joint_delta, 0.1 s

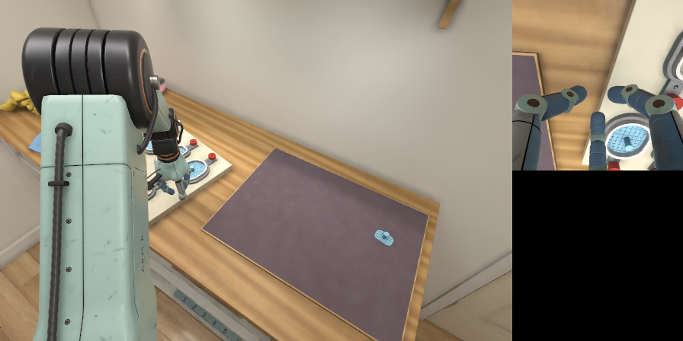R joints -41 41 95 -5 40 -18, 401 357 915, 1 0 -100, 45 89 1, 28, tips 0 -22 147, 19 11 147, -19 11 146. Torso joints 318. Base. Camera 79 -93 1551, 60 34 -72, 53 -85 4

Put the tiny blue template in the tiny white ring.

R553475531504491527501i500500500m500500500 B500500500
